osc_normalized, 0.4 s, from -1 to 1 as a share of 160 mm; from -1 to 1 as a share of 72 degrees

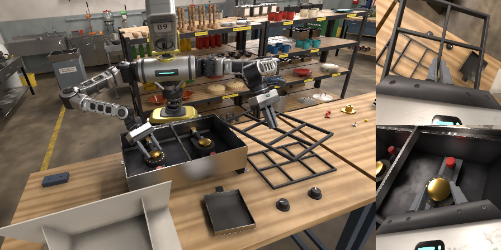R 457 -57 121, 48 54 -69, 75 -66 0, 54. L 512 408 253, 44 30 -85, 56 -83 0, 8. Base. Camera 1240 114 689, -87 -2 -50, 1 100 -6

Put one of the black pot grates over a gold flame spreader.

[0.000, 0.000, 0.000, 0.000, 0.000, 0.000, 0.20, -0.067, -0.450, 0.016, 0.002, -0.002, -0.267, 1.00, 0.000, 0.000, 0.000]
